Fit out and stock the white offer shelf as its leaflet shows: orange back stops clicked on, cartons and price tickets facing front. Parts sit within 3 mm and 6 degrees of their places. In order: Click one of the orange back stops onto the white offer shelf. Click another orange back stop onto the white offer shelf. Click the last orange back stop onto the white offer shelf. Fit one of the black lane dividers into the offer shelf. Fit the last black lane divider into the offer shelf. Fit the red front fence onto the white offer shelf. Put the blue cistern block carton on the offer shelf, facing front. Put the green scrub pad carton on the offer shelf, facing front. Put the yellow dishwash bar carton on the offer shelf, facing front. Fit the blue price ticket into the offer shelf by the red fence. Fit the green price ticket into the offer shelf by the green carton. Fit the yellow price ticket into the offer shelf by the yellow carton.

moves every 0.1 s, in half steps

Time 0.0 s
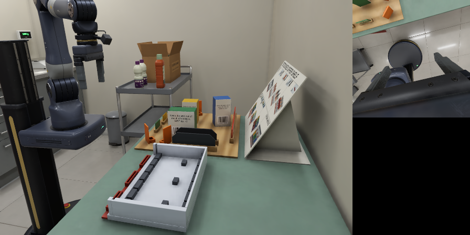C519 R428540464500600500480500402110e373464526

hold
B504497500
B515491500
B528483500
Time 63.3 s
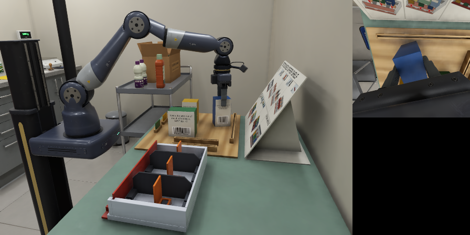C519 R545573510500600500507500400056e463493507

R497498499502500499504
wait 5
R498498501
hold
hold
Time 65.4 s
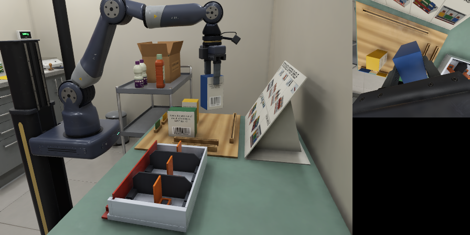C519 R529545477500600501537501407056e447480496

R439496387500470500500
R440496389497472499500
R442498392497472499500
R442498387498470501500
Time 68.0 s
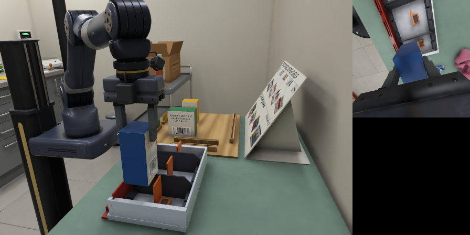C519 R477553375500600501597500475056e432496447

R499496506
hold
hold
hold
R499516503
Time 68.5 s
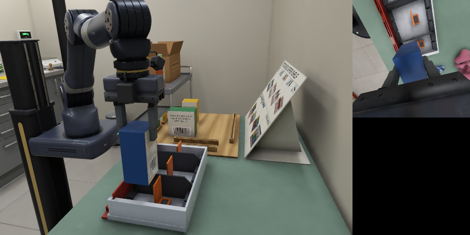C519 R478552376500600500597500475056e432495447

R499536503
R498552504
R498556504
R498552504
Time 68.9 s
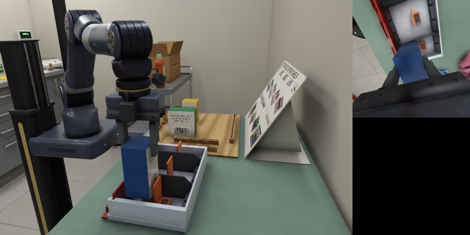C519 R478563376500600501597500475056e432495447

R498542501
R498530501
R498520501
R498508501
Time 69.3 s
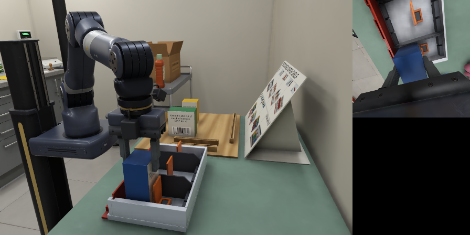C519 R478571376500600500597500475056e433497446

hold
hold
R499500503500500500516
hold
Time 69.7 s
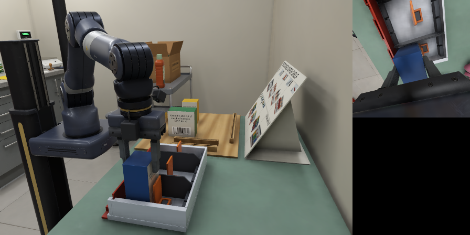C519 R478571376500600500597500475062e433497446

hold
R498498501
R498488501
R498468501
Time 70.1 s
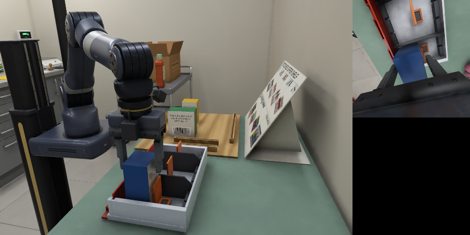C519 R478571376500600501597500475072e433497446

R502450513500506500500
R507442532500514500500
R513450563500524500500
R521468596500538500500
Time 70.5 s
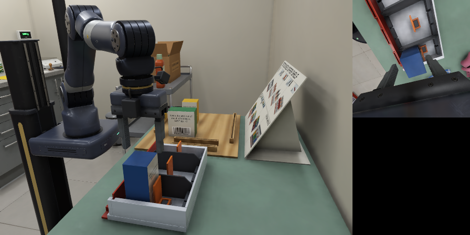C519 R479560383500600500594500466072e432490452

R526484618500546500503
R527494624500548500500
R528498625500550500500
R529498623500550500500
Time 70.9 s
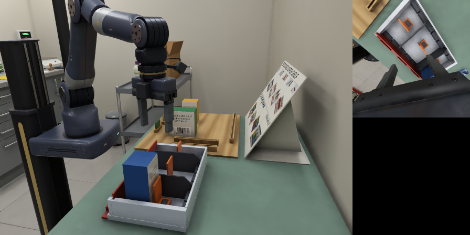C519 R485558409500600500576499435075e429478469

R529498623502550499500
R527498624503550501500
R527498624503550501503
R528498621500550500500
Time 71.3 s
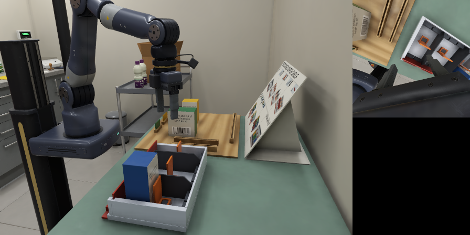C519 R491558435500600500547500412078e427472483

R529498623500550500500
R529498623502550499500
R528500621502550499500
R526504618503548501500
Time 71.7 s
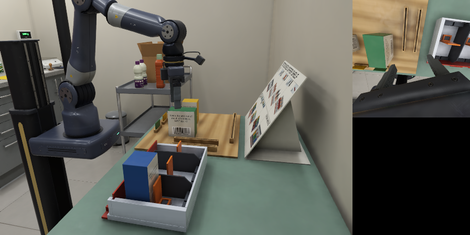C519 R498558462500600499511499401078e425470493

R525508606503544501503
R524516597502540499500
R518524574502530499500
R509530547502520499500
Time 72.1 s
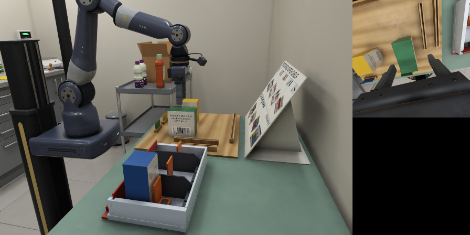C519 R502562483500600500482500402081e426470499

R504524521502510499500
hold
R500502500
hold
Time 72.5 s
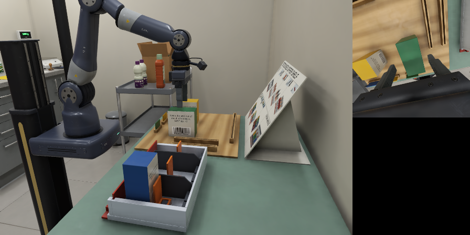C519 R503565486500600500478500403081e428470499

hold
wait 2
R499500496
hold
hold
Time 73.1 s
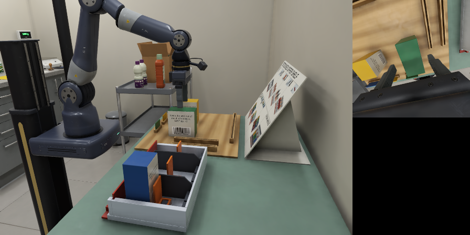C519 R503565485500600500478500403081e428470499

hold
R497512499
R496526501
R496536501
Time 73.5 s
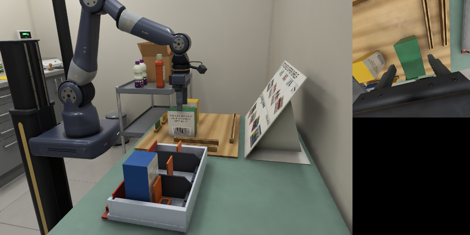C519 R503569485500600500478500403081e429471499

R497540499
R497536499
R499528498500500500469
R500516500
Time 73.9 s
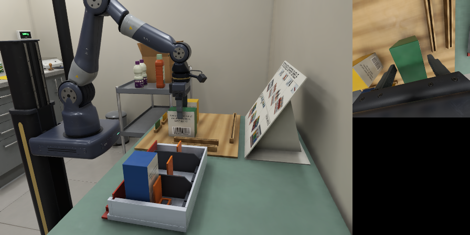C519 R503576485500600500478500403075e433472498

hold
R497502499
R497500499
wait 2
R499500498500500500494
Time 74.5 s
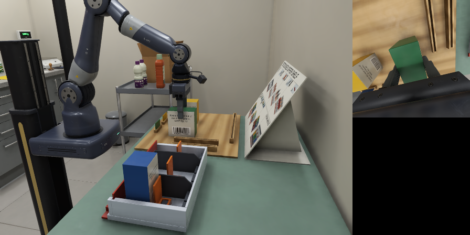C519 R503577485500600500478500402055e433472498

hold
hold
R499480498
R498458497
R496430483500492500500
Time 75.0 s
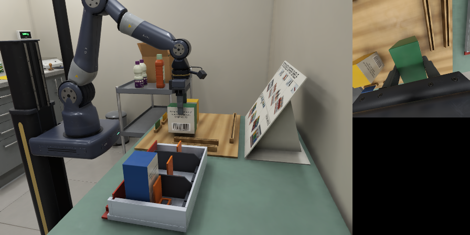C519 R503571485500600500478500402054e431471499

R492412467500482500500
R486410440500470500500
R480424417500458500500
R475442399498448501500
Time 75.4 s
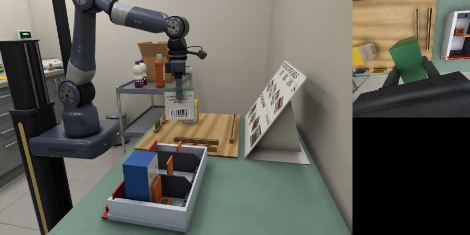C519 R500553470500600501505501400054e424469497

R473458388498442501500
R473474384498440501500
R470486380500438500500
R470494380500436500500
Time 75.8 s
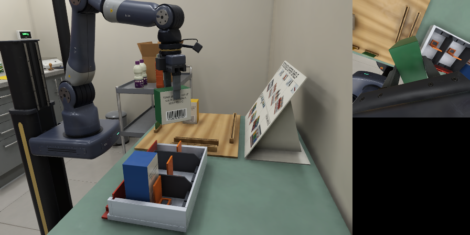C519 R494548445500600501548501412054e424470489

R472498382498436501500
R473502381497438499500
R473502381499438498500
R472504386500440500500
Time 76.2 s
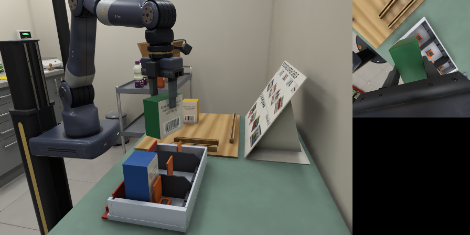C519 R488548419500600501582500443054e427474477

R474508397498446501500
R479514411497454499500
R483522427499462498500
R490530456500474500500
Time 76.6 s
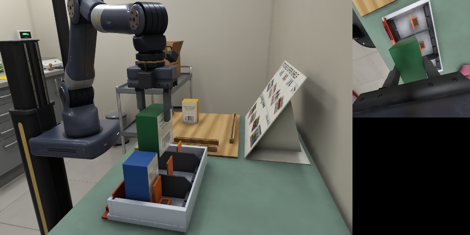C519 R484552401500600501596500472054e430480465

R495530482498488501500
R498520497
R498508501
hold
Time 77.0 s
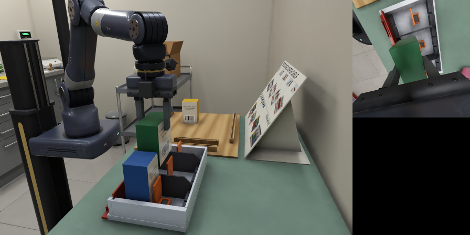C519 R484556400500600500597500475054e431482464

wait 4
R499498503
hold
hold
hold
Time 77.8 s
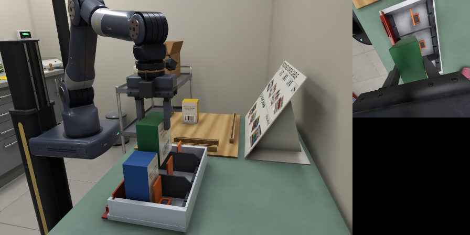C519 R484556400500600500597500475054e431482464

R497516502502500499500
R497534502
R498550501
R498558501
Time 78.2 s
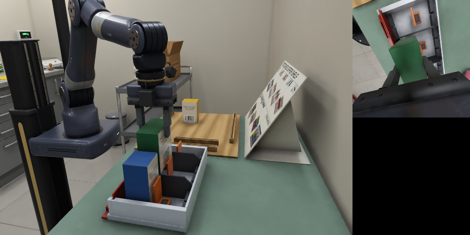C519 R484563400500600501597500475054e431483463

R498558501
R498546501
R499532503
R499520503
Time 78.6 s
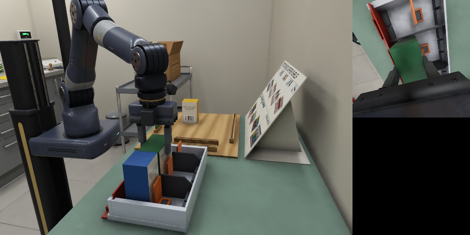C519 R484573400500600501597500475054e433485460

R498510501
hold
hold
R498500501500500500518
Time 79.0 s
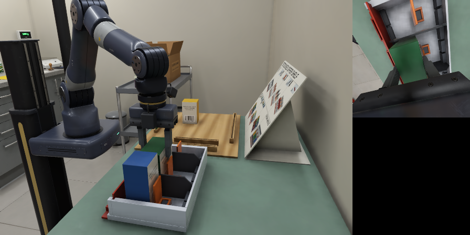C519 R484575400500600501597500475055e433485460

hold
R498500501
hold
R498488501
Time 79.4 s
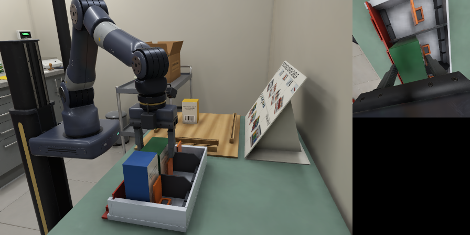C519 R484575400500600501597500475072e433485460

R498468501
R502450511500504500500
R506442527500510500500
R513448556500520500500
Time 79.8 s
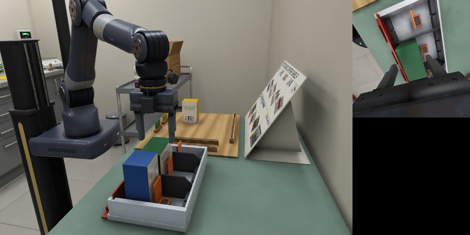C519 R485564404500600501595500470072e431482464

R521464592500532500500
R526480615500540500500
R528492621500544500500
R527498624500544500503
